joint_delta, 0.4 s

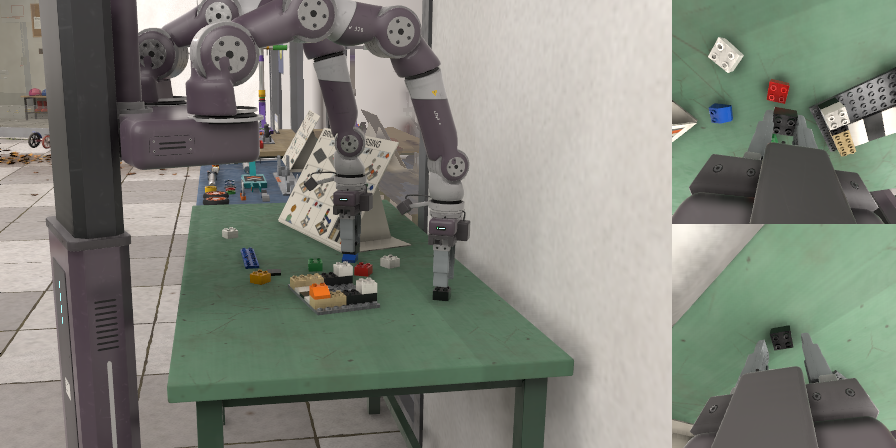R joints 11 65 23 73 0 20 36, 476 -271 47, -1 1 -100, -73 -68 0, 49. L joints -33 62 18 86 0 14 -15, 402 -33 70, 0 0 -100, -74 -67 0, 31. Torso joints 794. Base. Camera -423 -1460 480, 47 85 -22, 88 -48 0

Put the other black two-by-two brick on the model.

R497512500491500497502500 L493485504513499494474469 B500500500
